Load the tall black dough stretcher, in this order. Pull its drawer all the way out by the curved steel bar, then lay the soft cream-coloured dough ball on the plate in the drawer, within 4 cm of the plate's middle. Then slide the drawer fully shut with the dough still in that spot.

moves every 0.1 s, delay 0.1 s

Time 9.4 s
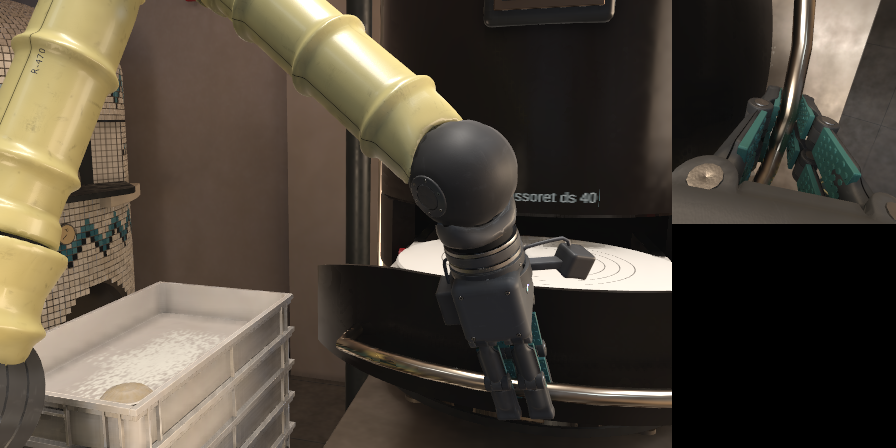C511 R542570387533592521470532410017e439451430

hold
R499499497500500500500
hold
hold
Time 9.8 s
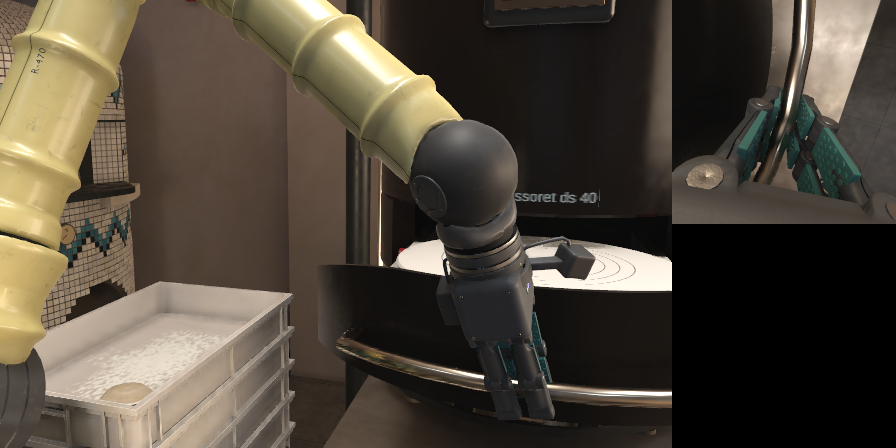C511 R542570387533592522470532410017e439451430

R499499497
R499499499500500500500
hold
hold
hold
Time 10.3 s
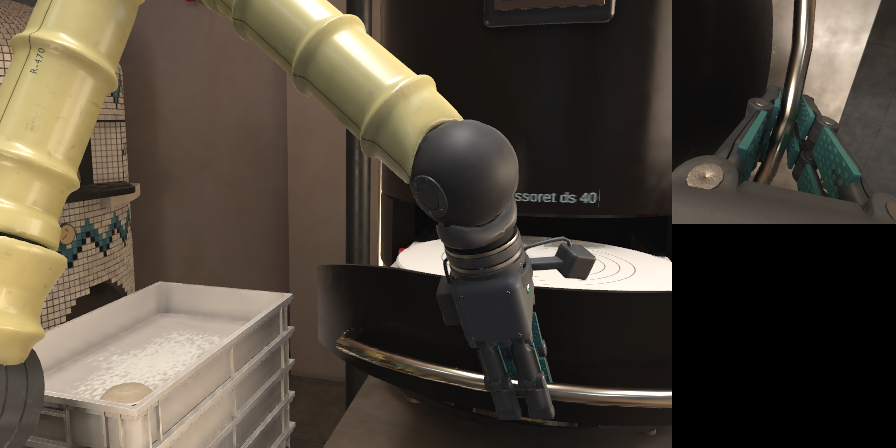C511 R542570387533592522470532410017e439451430

R499499500
hold
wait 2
R499499500500500500522
hold
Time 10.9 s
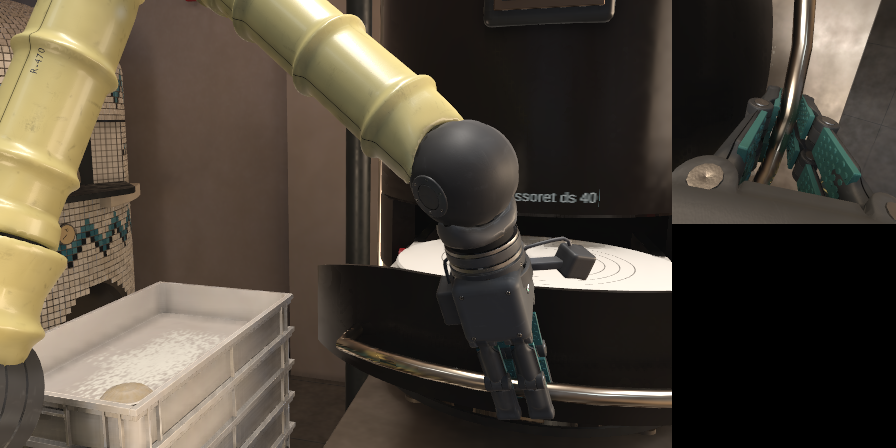C511 R542570387533592522470532410017e439451430

hold
hold
R500500500
Re498496492
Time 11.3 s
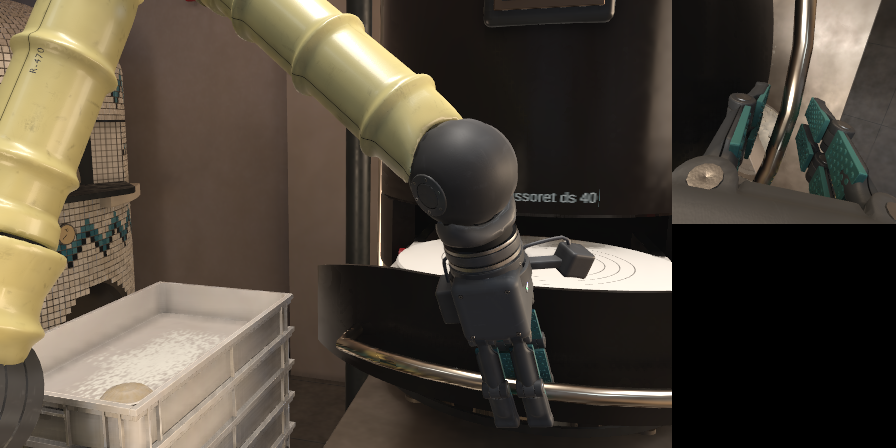C511 R542569387533592522470532410039e439451430

R499500500499501501500e495491483
Re494489477
Re494489474
R500500500e494490473
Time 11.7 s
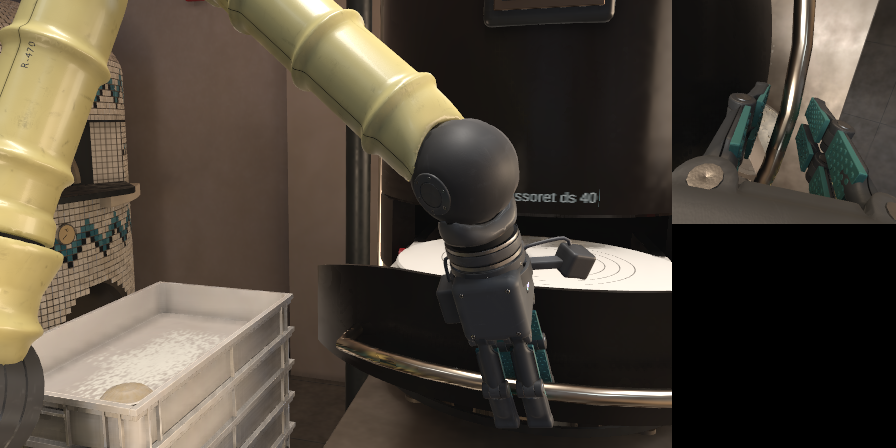C511 R542570387532592521469531410039e437448424

R500500500e495490473
Re495491475
R497496496
R493492492e493499501
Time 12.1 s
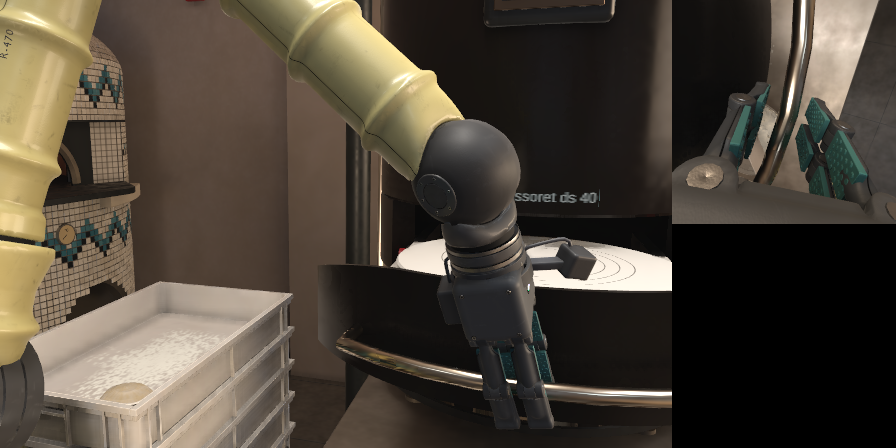C511 R542570387532592521469531410039e435444413

R491481492e485500509
R489470494
R489459493500498502500
R490451490499496504500
